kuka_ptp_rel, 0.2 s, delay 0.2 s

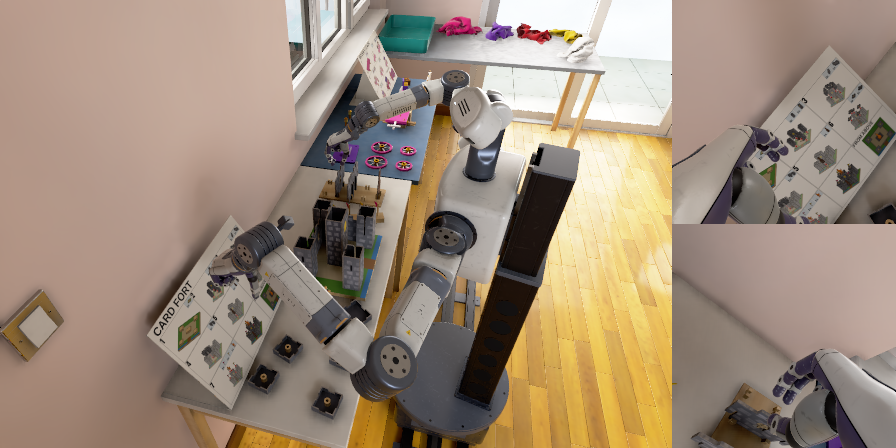R joints 116 59 -119 108 75 -51 45, 581 -267 163, 0 0 -100, 98 19 0, 18, tips 15 30 125, 24 63 126, 6 63 125, -10 40 66, -21 39 59. L joints 95 91 -67 105 93 -80 7, 462 479 297, 0 0 -100, -99 13 0, 74, tips 15 -3 124, 24 -91 126, 7 -91 125, -10 -40 66, -21 -39 59. Torso joints 558. Base. Camera -45 977 1060, 35 -67 -65, -90 -44 -2

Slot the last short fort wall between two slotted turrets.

R: PTP_REL {A1 -0.04, A2 -0.05, A3 -0.01, A4 -0.10, A5 0.05, A6 0.04, A7 -0.05}
L: PTP_REL {A1 -0.02, A2 -0.08, A3 -0.01, A4 -0.06, A5 -0.03, A6 0.00, A7 0.01}
L: GRIP(73.6)
